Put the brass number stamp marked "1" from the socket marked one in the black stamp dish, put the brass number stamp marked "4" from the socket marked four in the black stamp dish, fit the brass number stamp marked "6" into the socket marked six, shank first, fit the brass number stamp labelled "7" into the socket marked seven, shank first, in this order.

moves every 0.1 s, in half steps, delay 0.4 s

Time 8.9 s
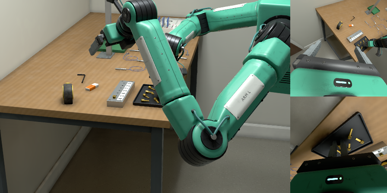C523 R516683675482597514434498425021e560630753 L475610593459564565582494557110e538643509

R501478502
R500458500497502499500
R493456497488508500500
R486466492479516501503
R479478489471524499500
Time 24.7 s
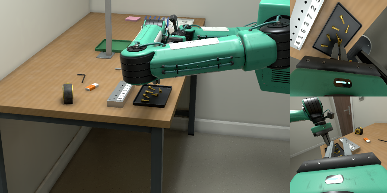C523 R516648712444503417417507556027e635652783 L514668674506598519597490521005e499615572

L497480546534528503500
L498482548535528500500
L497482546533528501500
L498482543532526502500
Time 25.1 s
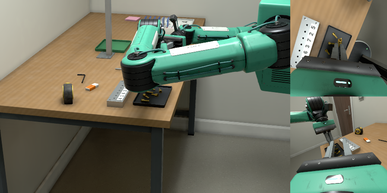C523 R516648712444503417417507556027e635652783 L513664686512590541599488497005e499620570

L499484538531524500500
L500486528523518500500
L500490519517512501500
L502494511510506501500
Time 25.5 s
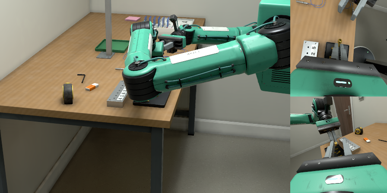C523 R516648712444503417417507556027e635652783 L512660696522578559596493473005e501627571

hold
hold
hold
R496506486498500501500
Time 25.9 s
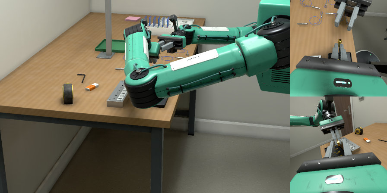C523 R516648712444503417417507556027e635652783 L511657703531566568591499459005e503633574

R490512476
R488510472497502499500
R489506474
R490504476
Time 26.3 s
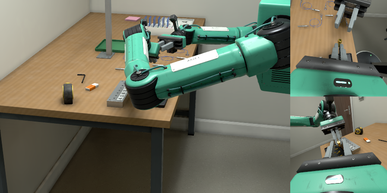C523 R515648712444503417417507556027e635652783 L512657704531565569591500459005e503634574

R491500482
R496498489
hold
hold
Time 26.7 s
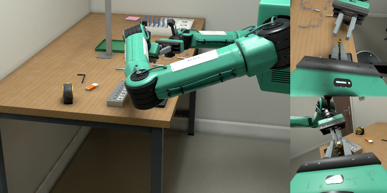C523 R512651706443501418418508556027e631656781 L512657704531566569591500459005e503634574

R502498499498500501473
hold
hold
R501498497
hold
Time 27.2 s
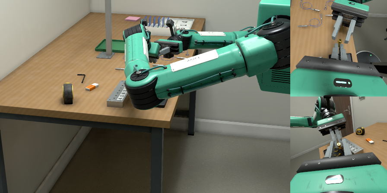C523 R512650705443502418418508557027e630656780 L512657704531566569591500459005e503634574

hold
L501496497500500500517
hold
hold
hold
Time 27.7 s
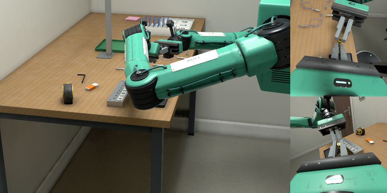C523 R512651705443501418418508556011e630657780 L511657704531566569591500459005e503634574

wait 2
R505510509500502500500 L497484483
R507520515500506500500 L488470465
R495516503499516503500 L480458444500494500500
R480508486498524504500 L474454427500488500500
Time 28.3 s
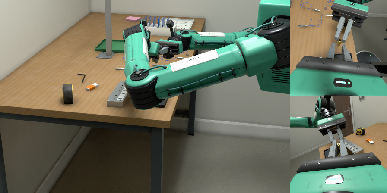C523 R512651705443501418418508556011e630657780 L511657704531566569591500459022e503634574

R469502472496532505500 L472452412502480499500
R464498468494536506500 L472454407502476499500e513470406
R465496465494536506500 L472456407501474497500
R465494465496536505500 L470456408501474497500
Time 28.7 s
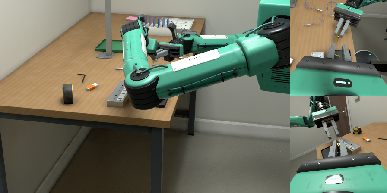C523 R510654706435499424424508565011e633660778 L507649693528566570593500463022e503630563

R464496463495536503500 L471456405502474499500
R465498465496536500500e425474503 L473458404502474499500
R467502469498536497500e425484492 L473458404501474497500
R470504469500534493500e425496480 L471458405501472497500
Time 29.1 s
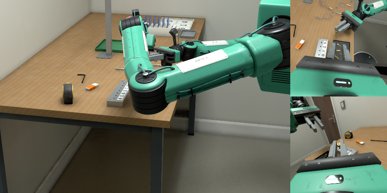C523 R502654699417493444444508582011e627661777 L500640673515565575598499482022e507623542

R470506469502532492500e425508468 L471460405502472499500
R471510471501532490500e429516459 L473462404500474500500
R472510473501532486500 L473460404500474500500
R472512470501532483500 L472460403501472497500
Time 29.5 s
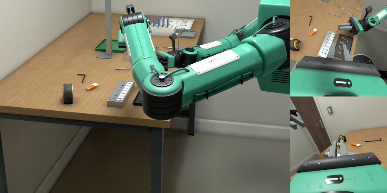C523 R495654693407493465465510593011e615657777 L495632655502564577600497500022e514619527

R472512470503532482500 L472462403501472497500
R476516472504530479500 L471466405502472499500
R476516472504528476500 L472466403500472500500
R476516472503528475500 L472464403499474498500
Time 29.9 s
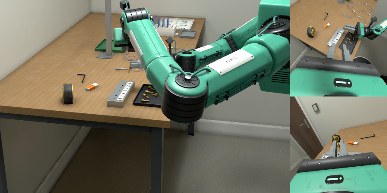C523 R487657685400503491492511599011e595661765 L487622631484564575597496523022e529611506

R477516474502530476500 L474464406501474497500
R479518473502528476500 L476468414502474499500
R482518474503526477500 L481476434500480500500
R485518479503522482500 L488482456500488500500
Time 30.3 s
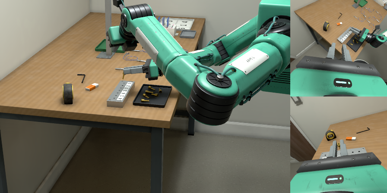C523 R482660680402518510512508599011e585664755 L481616612471563572591496541022e540607497

R490524487502516487500 L495490480500494500500
R497526495500508493500
R502516499
hold
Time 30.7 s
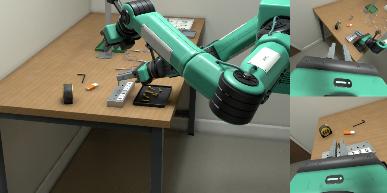C523 R477664674411534530533502594011e572665737 L475610595461563566583494555022e552603489

hold
hold
L503498501
hold
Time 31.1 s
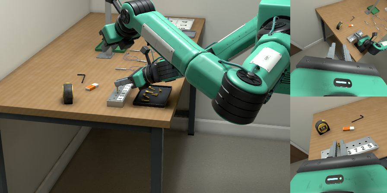C523 R476669672414538535538499592011e570666731 L475610593459563566582494556022e554602489

R503498505 L505496504
hold
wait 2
R503502501
R503506501499500503500
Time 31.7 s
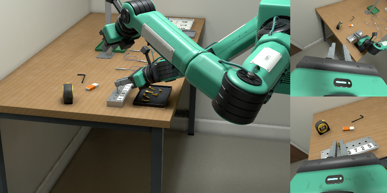C523 R476669673414538535538500593011e570666731 L475610594459563566582494556022e554602489

R503506501
R504504502
R503504501
R503504501
hold
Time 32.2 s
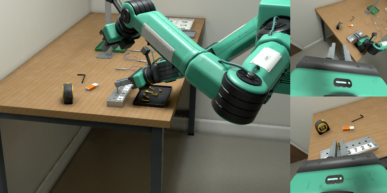C523 R476670673414537535538500593011e570667731 L475610594459563566582494556022e554602489

hold
hold
R501504502
R501510502
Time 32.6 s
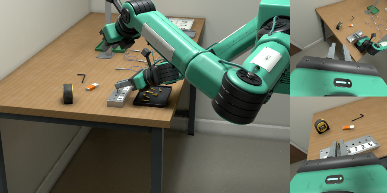C523 R476671673414537535538500593011e571668731 L475610594459563566582494556022e554602489

R503514501
R503512501
R503512501
R503510501
R503506501
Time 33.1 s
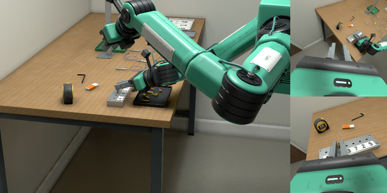C523 R476673673414537535538500593011e571668731 L475610594459563566582494556022e554602489

R501502502500500500511
hold
hold
hold
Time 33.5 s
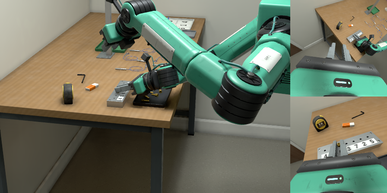C523 R476676673414537535538500593011e572669731 L475610594459563566582494556022e554602489

hold
hold
R503476501
R504458500499498498500
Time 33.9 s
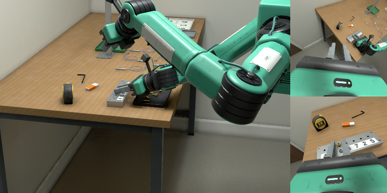C523 R476676673414537535538500593022e572669731 L475610594459563566582494556022e554602489

R507458500498490492500
R508470502498480485500
R511480503498474480500 L502498503
R514490503497472479500
R514494503495470477500
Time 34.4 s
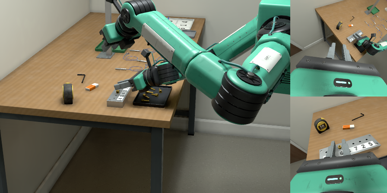C523 R476671672414538534536500593022e571668731 L475610594459563566582494556022e554602489

R517498501496468474500
R517496501496468474500
R518496503496470474500
R518498503496470474500
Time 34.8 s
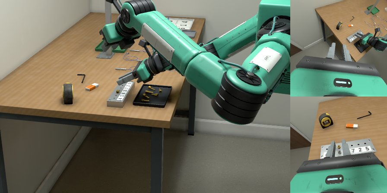C523 R479668673416552516518498598022e571663739 L475610594459563566582494556022e553603489

R518498503496470474497
R520498506496474474500
R520498506498478473500
R520500506499480471500
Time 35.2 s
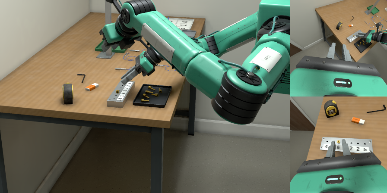C523 R482667673426568496494499600022e572657748 L475610594459563566582494556022e554603489

R521500508499482471500
R522502510500486472500
R523502512501490471500
R525502511503496470500
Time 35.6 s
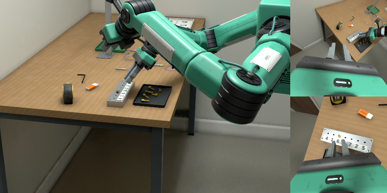C523 R486668674444581482475504597019e572651753 L475610594459563566582494556022e554603489

R525502511505500469500
R524506513508504467500
R524508516510508466500
R525508515513514467500
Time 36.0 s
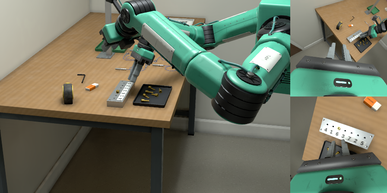C523 R490668676464591478468511594019e569647754 L475610594459563566582494556022e554603489

R526508517514518466500e475476482
R525506515514520466500e473458490
R525508515515520467500e472444496
R525510515515518470500e476450496
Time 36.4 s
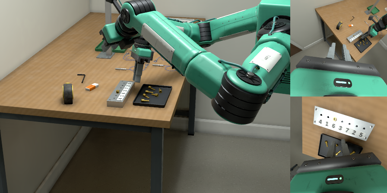C523 R496670680490599486478511597019e564642751 L475610594459563566582494556022e554602489

R523512514511514472500e481462493
R515518510507510481500e485468495
R508522505504506491500e492478498
Re495486499
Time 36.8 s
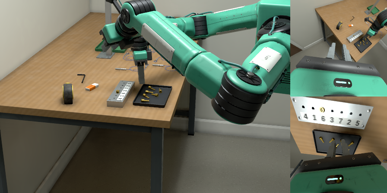C523 R500672682511599496492505600019e559634750 L475610594459563566582494556022e554602489

R503502501
hold
hold
R502514503
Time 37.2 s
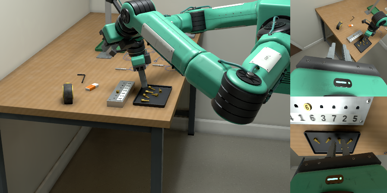C523 R503677684523597500500500600019e557627749 L475610594459563566582494556022e554602489

R503528505
R502530503
R501524502
R503514501
hold
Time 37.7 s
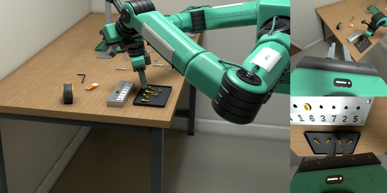C523 R503679684523597500499500600019e557628749 L475610594459563566582494556022e554602489

R503498501
R503498501500500500481
hold
hold
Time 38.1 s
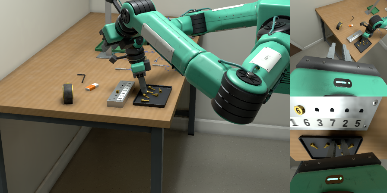C523 R503683684523597500499500600019e557630749 L475610594459563566582494556022e554602489

hold
hold
hold
R501478502
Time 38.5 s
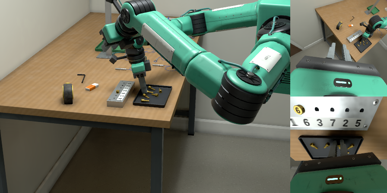C523 R503683684523597500499500600011e557630749 L475610594459563566582494556022e554602489

R501458502501500502500
R496456500502500511500
R491466501500500519500
R485474502498500527500
R480480502499500533500
R479486501500500535500
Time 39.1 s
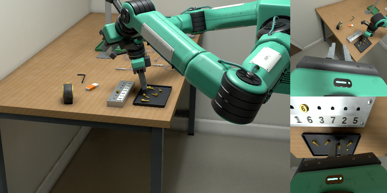C523 R502677684520598501499500600011e557627750 L475610594459563566582494556022e554602489

R479488503500500535500
R480490502500500535500
R480490502499500538500
R479488501499500538500
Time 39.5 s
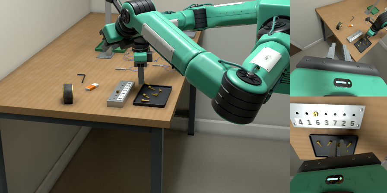C523 R499673684500600500499500600011e559625753 L475610594459563566582494556022e554602489

R479488501500500535500
R479488501500500535500
R480488502498500536500
R480490502498500536500
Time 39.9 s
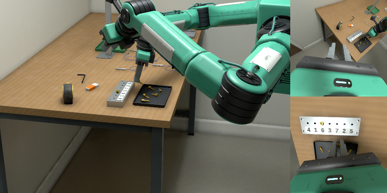C523 R494671685473596500499500600011e563626758 L475610594459563566582494556022e554602489

R482490501500500535500
R480490502501500537500
R482490501499500538500
R482490501499500538500
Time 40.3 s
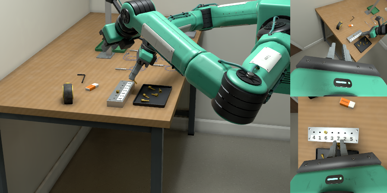C523 R488669685446584500499500600011e568628763 L475610594459563566582494556022e554602489

R483490503500500535500
R483492503500500535500
R484492500498500536500
R487494501499500533500
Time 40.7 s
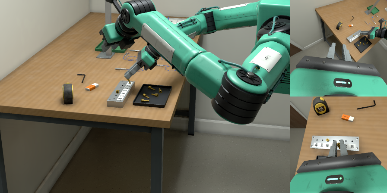C523 R484667685425566500499500600011e572633765 L475610594459563566582494556022e554602489

R489500502500500528500
R494510501500500519500
R498518501499500510500
R501512502500500504500
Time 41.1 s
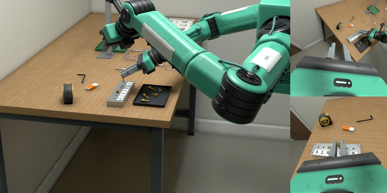C523 R480666685412548499499500600011e575638765 L475610594459563566582494556022e554602489

hold
hold
R504506502501498502500
R504512502499496503500
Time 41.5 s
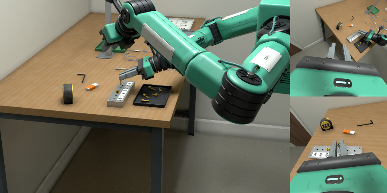C523 R479668685407537499499500600011e578644764 L475610594459563566582494556022e554602489

R504512502
R503506501501498502500
R503504501
R501506502
hold
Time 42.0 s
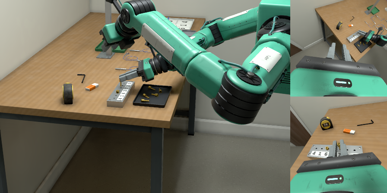C523 R479670685407536498498499600011e579645765 L475610594459563566582494556022e554602489

hold
hold
R503504501
R504510502498502501500
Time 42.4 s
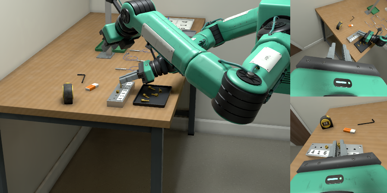C523 R479672685407536497497499600011e579646765 L475610594459563566582494556022e554602489

R503512501
R501512502
R501510502
R503510501
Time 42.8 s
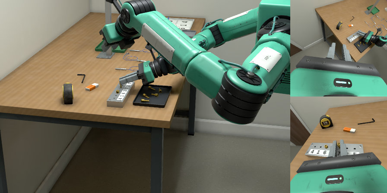C523 R479673685407536497497499600011e580646765 L475610594459563566582494556022e554602489

hold
R501500502500500500511
hold
hold
